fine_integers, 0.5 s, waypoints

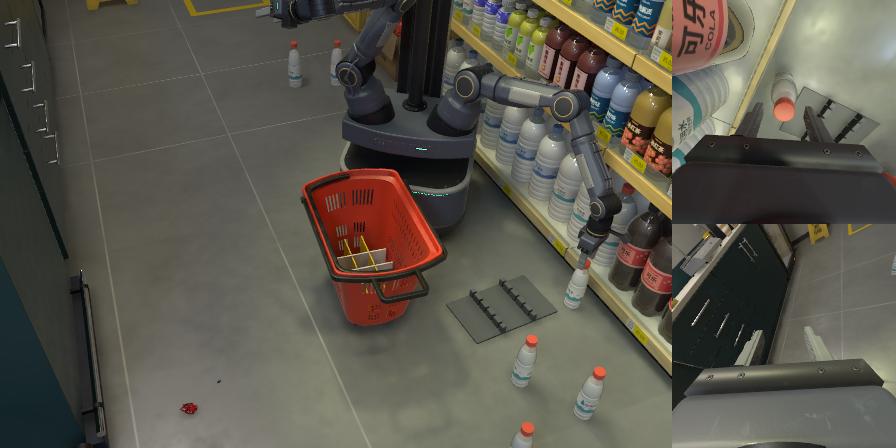R 294 -414 843, -39 -83 -40, -70 55 -46, 58. L 408 635 206, 0 0 -100, 87 -50 0, 58. Base. Camera 2052 240 1664, -73 -19 -66, -25 97 0
29411,-41412,84315,6454,-20511,10314,5791,40831,63483,20646,27198,15678,-17,5822,0,0,0

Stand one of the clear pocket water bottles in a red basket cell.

29408,-41407,84312,6453,-20509,10315,5791,40893,63491,19348,27202,15679,32,2522,8,18,-5
